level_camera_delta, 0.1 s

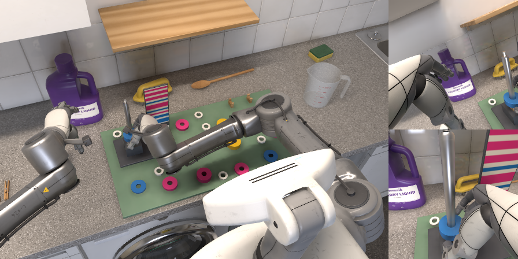R -185 956 761, -57 81 14, 18 -4 98, 37, tips 13 14 127, 16 88 129, 7 47 80, -11 43 71. L -311 809 660, 13 91 40, 34 34 -88, 104, tips 9 10 133, 25 -112 135, 6 -113 135, -11 -113 131. Camera 1054, 2 77 64, 100 -3 0

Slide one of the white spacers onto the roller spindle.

R513489493500501500499t500501500i500499499m500500500r500500500 L500500500m500500500
